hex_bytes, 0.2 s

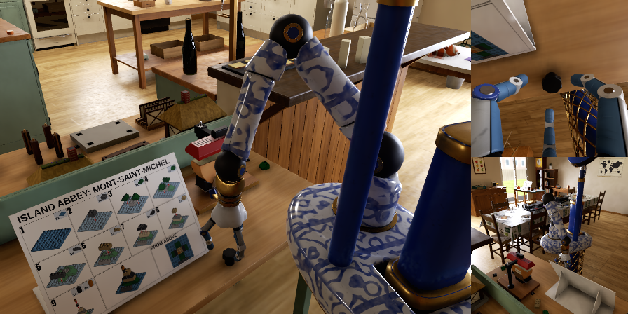R -2 727 764, 0 100 -1, 100 0 1, 77, tips 0 -47 146, 40 23 146, -41 23 146. Base. Camera 1573, 1 51 86, 100 -2 0

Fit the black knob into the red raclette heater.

82082A89180080080091280087080079E7C48008627C5800800800800
